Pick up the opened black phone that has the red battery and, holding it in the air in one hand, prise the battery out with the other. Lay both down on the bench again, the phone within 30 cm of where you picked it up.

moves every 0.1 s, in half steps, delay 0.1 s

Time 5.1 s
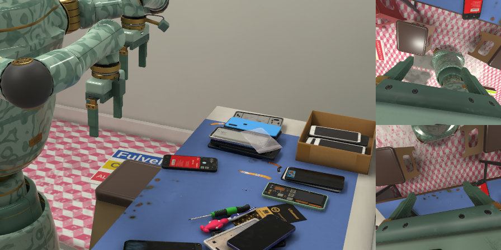C524 R459643566500600500534500594110e433591498 L469633634500600499465500406110e479595705

hold
R502498500504506501500 L505500495500498502500
R506498501513514501500 L513504487501496504500
R511498502519522504500 L523508476501496506500
R515498501524526505500 L532512470502496508500
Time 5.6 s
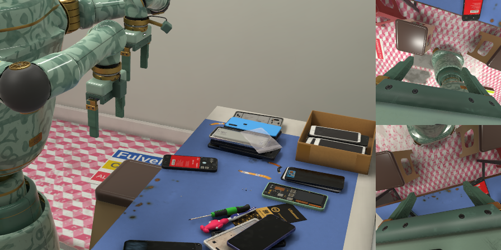C524 R460643566499600506540495591110e432593497 L471633632498600500467499406110e480595703

R516498500526528504500 L538512467502494510500
R516498500526528504500 L537514465502492508500
R519496502525530502500 L535514465502494508500
R519496502525530502500 L535516465502494508500
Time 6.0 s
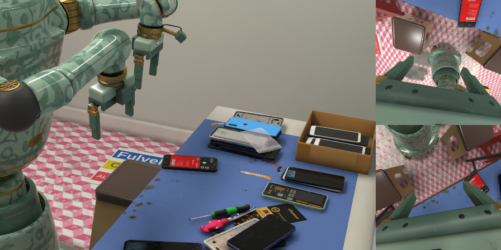C524 R464642566499597524558481579110e428600492 L479636625491600501471499404110e484596697

R518496500526528504500 L537516465502494508500
R520496499526528504500 L538518467502494508500
R520494499526528504500 L536518467500494508500
R519494502526528504500 L534520468500494508500
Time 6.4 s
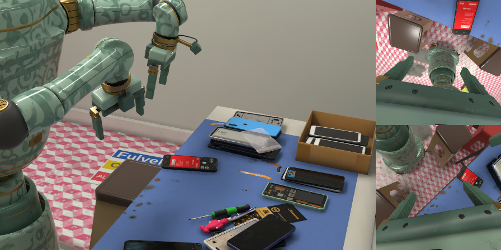C524 R468641567503591542574470560110e423608488 L487640618484599503476499403110e487598689

R519494502526528504500 L534522468502494508500
R520496499525530502500 L534524468501492506500
R520494499525530502500 L532528468501492506500
R520494499526528504500 L532528470502494508500
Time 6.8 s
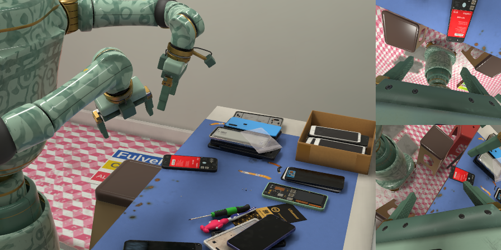C524 R473640567511582557586464536110e418616486 L495645611478598503481498402110e490600681

R522494499526528504500 L531530472502494508500
R522494497526528504500 L529534473502494508500
R520494497525528502500e476540501 L525538474502494508500
R522494497525530502500e476542503 L523540476500494508500
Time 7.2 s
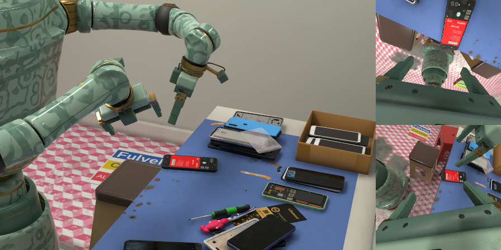C524 R478639566520570568592463511110e414623485 L501652605471596504485499401110e492602673

R522494499526530504500 L522542481500494508500
R522492499526528504500 L519546483502494508500
R522492497525528502500 L513546487501494506500
R521492495525528502500 L506546490501492506500
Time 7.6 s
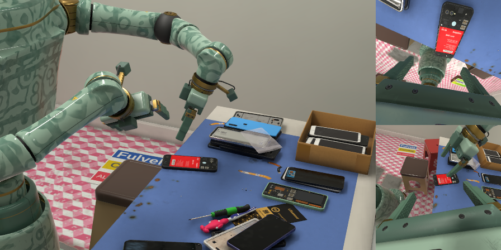C524 R483638566534558574593466484110e409631486 L505662601464593503490499401110e492607665

R518494496523526503500 L503538495502494508500e496530482
R516496498519524504500 L502532498501494506500
R510496500513516503500 L500520498501496504500
hold
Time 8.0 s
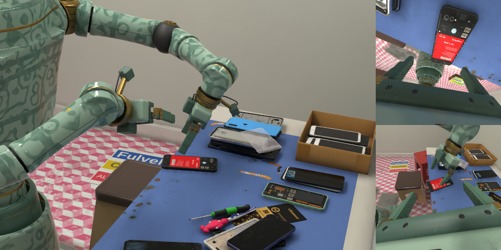C524 R487637565546548575589473463110e405637487 L506670599460591503494500400110e491613661

R500498500502502498500
hold
R498500500500500500500
hold
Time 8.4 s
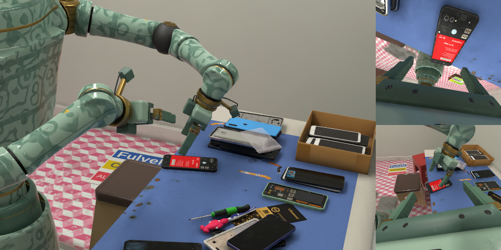C524 R487636565547546575588473461110e404638487 L506670599459591503494500400110e491613661

hold
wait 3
L512518489500500500490
L526538478500502500482
L522548479
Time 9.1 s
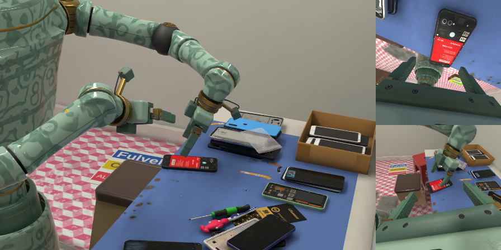C524 R487636565547546575588473461110e404638487 L508673598459591503494500400092e491614659

L514548489500502498500
L505538497
L502524500
L500512500
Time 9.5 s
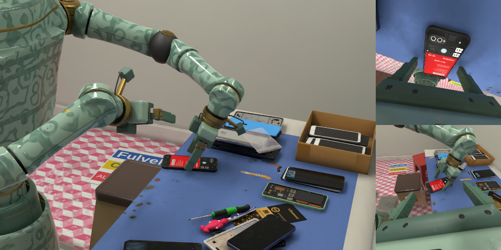C524 R487637565547546575588474461110e404638487 L510682596459591503493500400092e490618651

hold
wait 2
L500500500
L500500500500500500460
L498500500500500500460
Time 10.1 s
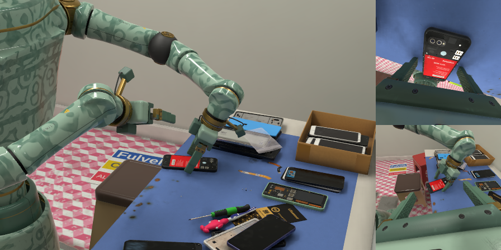C524 R487637565547546575588474461110e404638487 L511683596460591503493500400092e489618651

L498500500500500500460
L500500500500500500490
R500500500500500500491 L500498500500500500490
R505502505504504501500 L500492500500500500490
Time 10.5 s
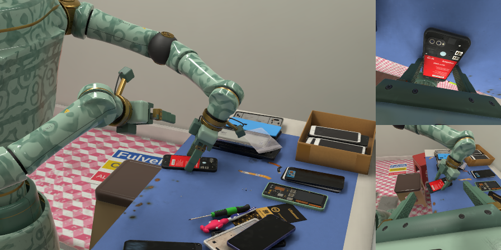C524 R487637565547546575588474461110e404638487 L511683596459591503493500400072e489619651

R512506509508510500491 L498482500500498500500
R518510514511514502500 L500470498500488500500
R520512516513514501491 L499460496498476500500
R521516518513514501500 L501452494498468500500
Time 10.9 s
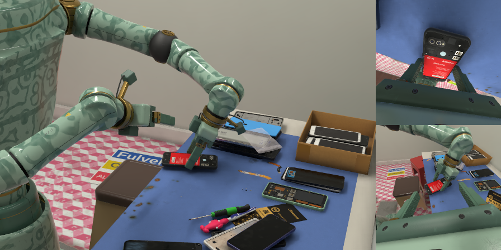C524 R489638566551543574586476455092e404641489 L511680595460591502497500400072e490617652

R521516518513514501491 L505448493500464500500
R522516517513516503500 L506446488500462500500
R522516515513516503492 L509446486500462500500
R522516515513516501500 L512448483500462500500
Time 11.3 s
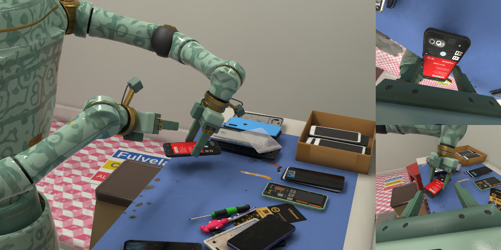C524 R494642570558537573581483444074e404647494 L512670594461592491522500402072e491615658

R520516516513516501494 L516450480498462500500
R520516516513516501500 L519456477498462500500e501500496
R520516516513516501500 L523462474500462500500
R517516512513514501500 L521472475500466500500
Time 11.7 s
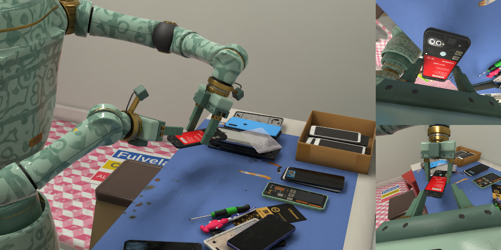C524 R499645573566531569574490434060e404653500 L515660589465591480549499413072e491613659

R515514511513514501500 L518480479500472500500
R512508508511514502500 L510490490500484500500
R507506505509512502500
R503502503506506501500
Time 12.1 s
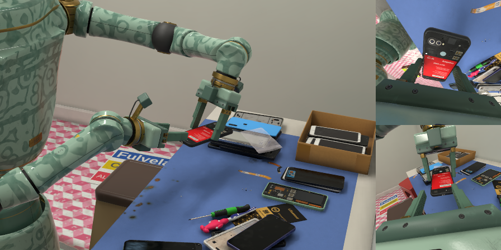C524 R503648576572526564567498426060e403659507 L519656585469591474565500424072e491612657

L498498500
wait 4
R498498500
hold
hold
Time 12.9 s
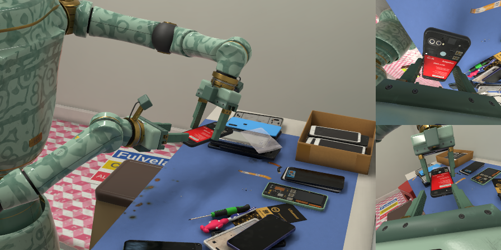C524 R503649576574525563565500424060e403660509 L519656585469591474565500424072e491612657

R507504515
R514508525
R516512525
R512510516500498500500
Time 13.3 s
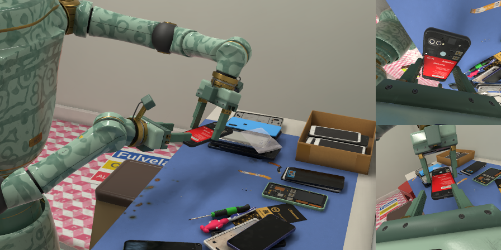C524 R505650579573525563565500424060e404661511 L519656585469591474565500424072e491612657

R508508508
R506502507
R503500505
R503500505 L498496500498500500500
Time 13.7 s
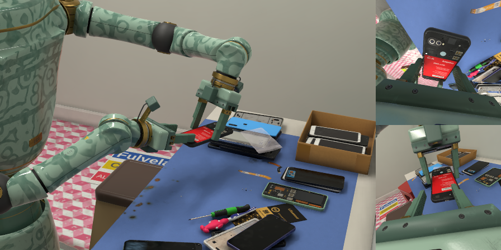C524 R507651581573525564566500425060e406661513 L519656585469591474565500424072e491612657

R503500503
R503500503
R505498505
R508498508
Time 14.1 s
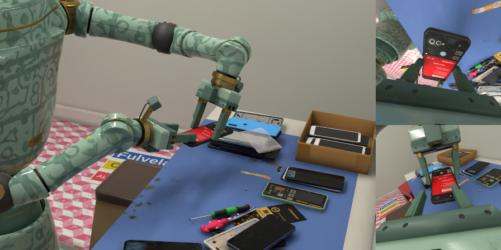C524 R508651582573525564566500425060e407661514 L519656585469591473565500424072e491612657

R509498510
R509496510
R506488509
R504480507 L490498494
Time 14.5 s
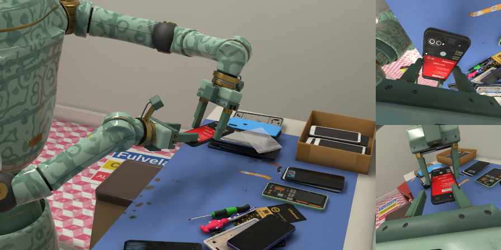C524 R509651583573526563565500424060e408661515 L520655586471592474566500425072e491612657

R504482507
hold
hold
hold
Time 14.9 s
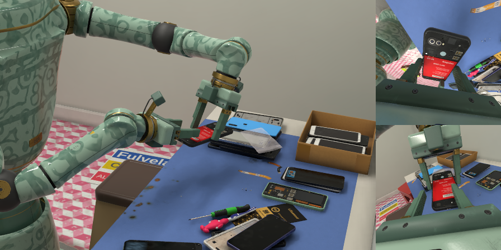C524 R510649584573525564566500425060e410660515 L519656585469591473565500424072e491613657

hold
hold
R488500492
R480502484
R480508484
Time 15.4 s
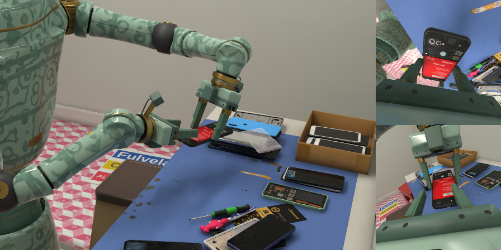C524 R509649583573525564566500425060e409660515 L519656585469591473565500424072e491613657

R488510492
R498510500
R503506503
R505500505
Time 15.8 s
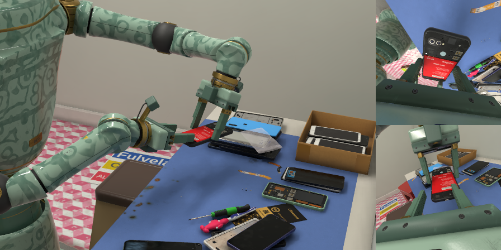C524 R507651581573525564566500425060e406661513 L519656585469591473565500424072e491613657

R506500507
R508498508
R509496510
R508488508500500498500
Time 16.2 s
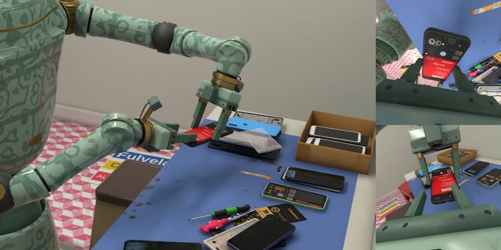C524 R508651582573525564566500425060e407661514 L520656585470591473565500424072e491612657

R506482509
R506480507502500498500
R503482505503498495500
R505484505505498495500
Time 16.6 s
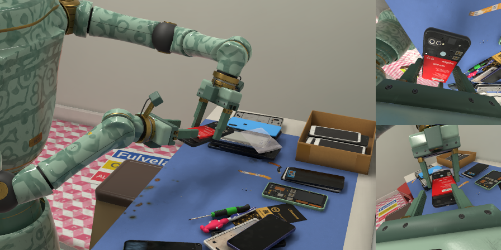C524 R509648583574524563565500424060e409661515 L520656586470592473566500425072e491612657

R507484503
R506488499503498497500
R507492496
R505498493
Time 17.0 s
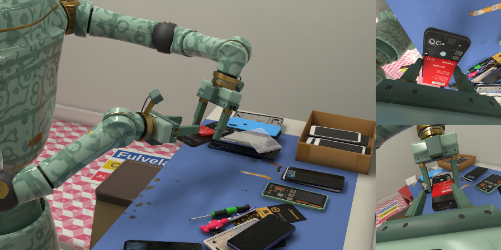C524 R510646582574521564565500424060e409660515 L520656586470592473566500425072e491612657

R503502493
R499506494
R497510495
R495512497
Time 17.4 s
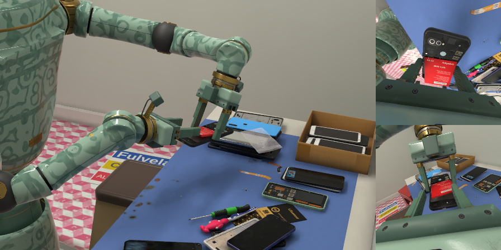C524 R510647580574521564566500425060e409660513 L519656585469591473566500424072e491612657

R495512497
R496508499
R495506497498500500500
R493502495495500505500
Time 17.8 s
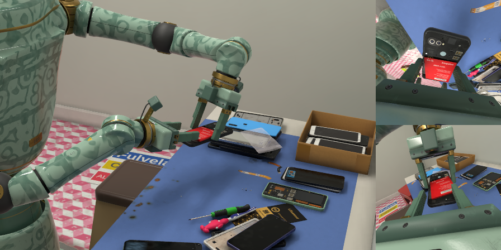C524 R510649580574521564566500425060e407661513 L519656585469591473565500424072e491612657

R490498492494500508500
R493496495495500505500
R496496499
R498498500
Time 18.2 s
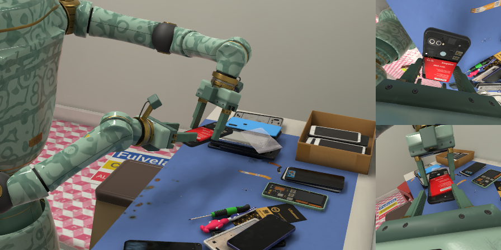C524 R508649578573526563566500425060e407659511 L519656585469591473565500424072e491612657

hold
hold
hold
R502496502494498508522
R509494504487496513500
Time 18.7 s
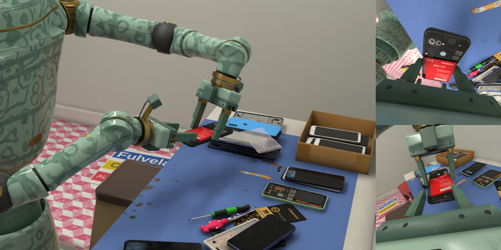C524 R508649579573527563566500425061e408659511 L519656585469591473565500424072e491612657

R516494507482494519500
R520498508480492521500
R520502508481492523500
R518506508481492523500
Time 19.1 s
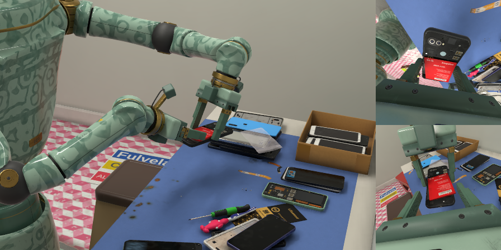C524 R512649580565544562570499428082e417651509 L519656585469591473565500424072e491612657

R513508505484494518500
R507508503487494513500
R502506502
hold
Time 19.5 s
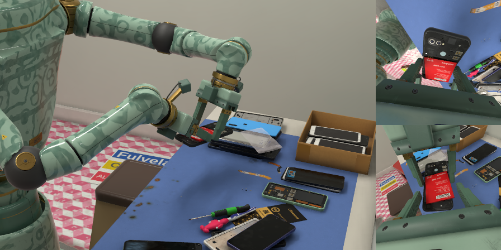C524 R515651581555558559573500432082e426643510 L519656585469591473565500424072e491612657

hold
R498498500500500500475
hold
hold
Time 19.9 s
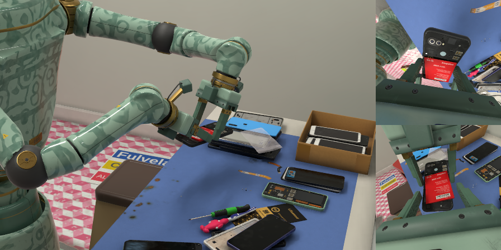C524 R515651581555559559573500432067e427642510 L519656585469591473565500424072e491612657

hold
R498498498
R497494497500500500493
R492488494
R484480483
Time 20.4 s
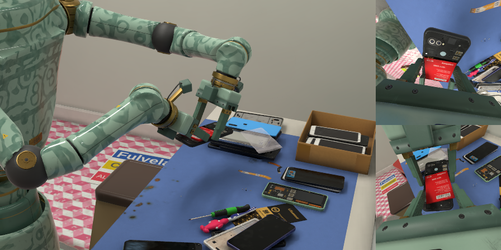C524 R514651581555559560573501432064e427642510 L519656585469591473565500424072e491613657

R473478473
R465480465
R463484465
R475490479500500500500
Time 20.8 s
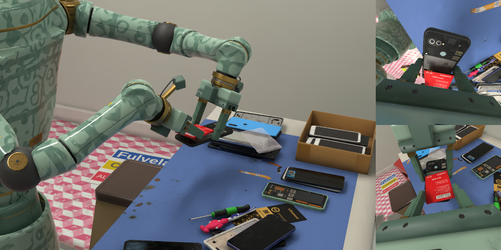C524 R510647576555559559573500432064e423641504 L519656585469591473565500424072e491612657

hold
R498498500
hold
hold
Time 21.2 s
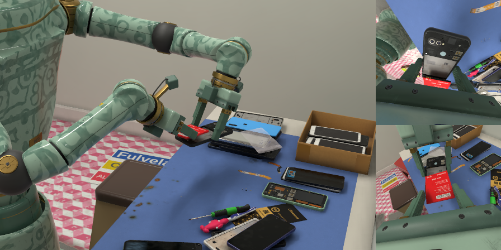C524 R507646573555559559573500432064e421641501 L519656585469591473565500424072e491612657

hold
hold
R500498498
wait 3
R512500483 L495500515
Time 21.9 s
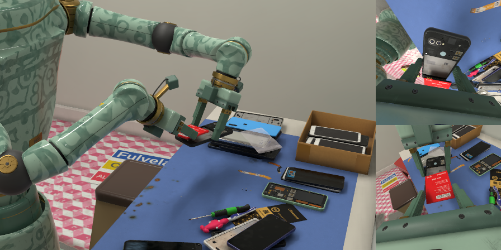C524 R507646572555559559573500432064e421640501 L519656585469591473565500424072e491612657

R528504461 L491506531
R542512443 L491522539
R547526438 L490538537
R544546441 L492550528
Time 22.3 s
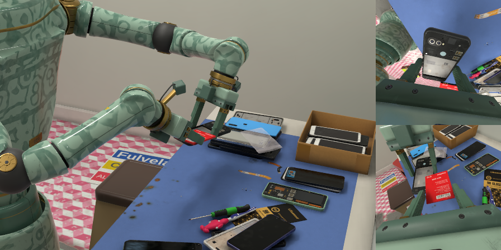C524 R512647565555559559573500432064e421639500 L518658590469591473565499424072e491615663

R536566451 L494556518502498500500
R523582466 L496558511
R512588481e491536525 L497558507
R504586491 L499556504
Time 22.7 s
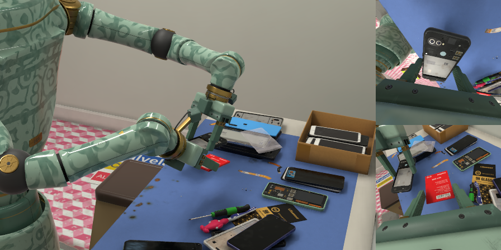C524 R520661555555559560573500432064e421641502 L517670595470592474566500425072e489621667

R502578498 L498550500
R500560498 L500538500
R498544500 L500526500
R498526500 L498516500500500500500
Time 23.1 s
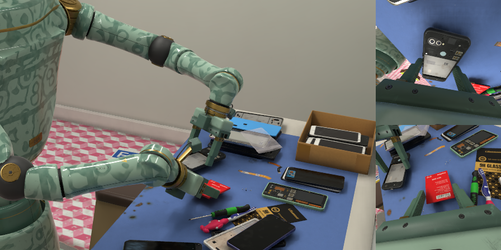C524 R521677554555559559573500432064e419647507 L517681595470592474566500425072e488626666

R498516500 L498510500
R498508500498500500500
hold
hold
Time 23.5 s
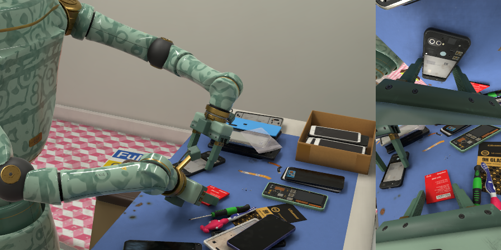C524 R521681554556558559573500432064e419649508 L517683595469591473566500425072e487627665

R498502500498500500520 L500500500500500500521
R498500500 L500498500
R498498500 L500496500
R500490498 L498492500
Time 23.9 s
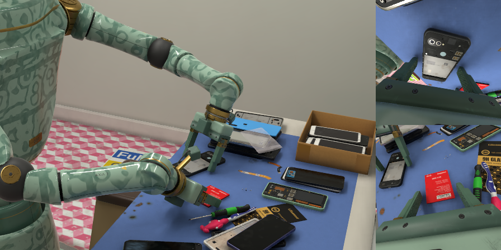C524 R521681554555559559573500432084e419649508 L517683595469591473566500425093e487627666

R497476497 L498480502
R492458494 L503464503
R479434480 L510438508
R466418467 L515420513
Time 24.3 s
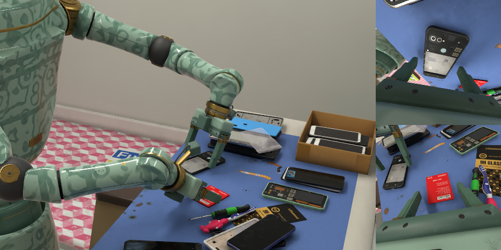C524 R521676553555559559573500431084e419647506 L517679595469591473566500425093e488625666

R457422456 L519420520e510460510
R458438458 L521434522e508466506
R471466474 L516460515e505478503
R490486490
